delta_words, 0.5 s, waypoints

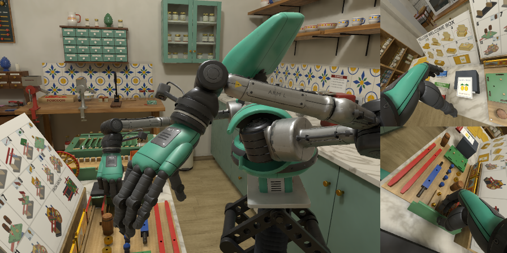R -231 446 810, -4 98 20, 17 21 -96, 17, tips 15 31 125, 24 63 125, 6 63 126, -10 40 66, -21 39 59. L -55 236 387, -1 100 0, 72 0 69, 96, tips 15 12 123, 21 -106 124, 4 -106 125, -13 -107 122, -28 -104 102. Base. Camera 1366, 0 25 97, 100 -2 0

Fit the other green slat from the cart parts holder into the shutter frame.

R left 1 down 14 away 7 tipaway 0 close 12t500507500i500494500m500492500r500500499l501500500 L right 0 B500500500
